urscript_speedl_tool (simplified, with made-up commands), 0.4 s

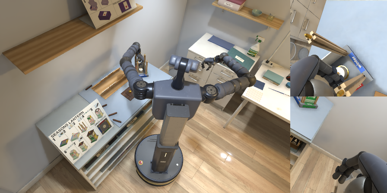R 606 1172 1240, 0 100 0, -68 0 74, 24, tips 15 27 125, 23 67 125, 6 66 125, -10 40 66, -22 39 60. L -26 1271 1362, -43 90 -8, -88 -43 -18, 0, tips 14 -37 125, 23 -52 124, 7 -53 124, -10 -43 56, -22 -42 51. Base. Camera 1415, 3 79 61, 100 -4 0

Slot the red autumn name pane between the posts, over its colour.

right: speedl(in_tool([0.000, 0.000, 0.000, 0.00, 0.00, 0.00]), a=5)
right: rq_move(190)
right: set_thumb([0.000, 0.000, 0.000])
right: set_index([0.000, 0.000, 0.000])
right: set_middle([0.000, 0.000, 0.000])
right: set_ring([0.000, 0.000, 0.000])
right: set_little([0.000, 0.000, 0.000])
left: speedl(in_tool([0.001, -0.027, 0.058, -0.01, 0.00, 0.01]), a=5)
left: rq_move(255)
left: set_thumb([0.000, 0.000, 0.000])
left: set_index([0.000, 0.000, 0.000])
left: set_middle([0.000, 0.000, 0.000])
left: set_ring([0.000, 0.000, 0.000])
left: set_little([0.000, 0.000, 0.000])
set_base([0.000, 0.000, 0.000])
